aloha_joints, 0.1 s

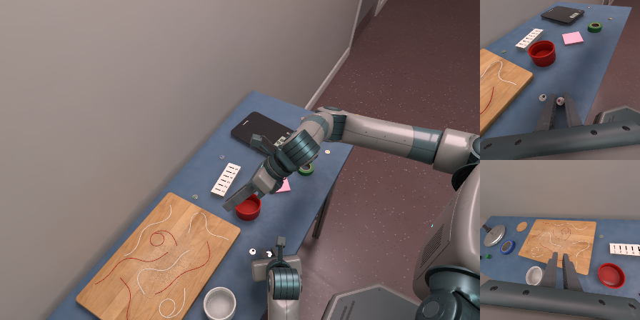R joints 80 2 -60 105 -129 96 84, 620 175 243, 52 42 -74, 18 -91 -38, 13. L joints 26 45 -29 138 -123 80 9, 507 146 24, 41 -54 -73, -79 -61 1, 19. Torso joints 668. Base. Camera 308 614 1049, 35 -55 -76, -86 -51 -2
[0.448, 0.778, -0.498, 2.407, -2.140, 1.389, 0.148, 0.15, 1.398, 0.034, -1.047, 1.829, -2.248, 1.672, 1.462, 0.10, 0.668, 0.000, 0.000, 0.000]

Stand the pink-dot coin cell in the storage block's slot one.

[0.390, 0.847, -0.366, 2.379, -1.982, 1.259, 0.098, 0.12, 1.319, 0.046, -1.001, 1.812, -2.218, 1.587, 1.465, 0.10, 0.667, 0.000, 0.000, 0.000]
